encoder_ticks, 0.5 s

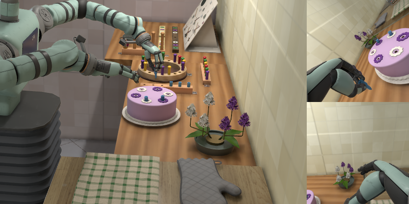R joints 32 100 -13 140 -136 48 -77, 441 -211 284, 34 69 -64, 93 -34 12, 81, tips 13 -10 103, 18 89 104, 3 90 105. L joints 47 84 -44 109 98 -39 9, 523 283 132, 21 -14 -97, -77 58 -25, 5, tips 12 -30 104, 20 -46 105, 5 -47 104. Torso joints 262. Base. Camera 596 -1657 857, -4 91 -41, 100 6 4
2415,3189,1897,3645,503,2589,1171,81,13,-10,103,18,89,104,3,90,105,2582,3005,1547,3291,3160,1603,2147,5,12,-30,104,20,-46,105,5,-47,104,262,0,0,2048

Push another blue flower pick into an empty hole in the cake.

2415,3189,1897,3645,504,2588,1172,81,13,-10,103,18,89,104,3,90,105,2672,2914,1513,3440,3001,1487,2404,0,14,-40,100,19,-40,102,5,-43,102,262,0,0,2048
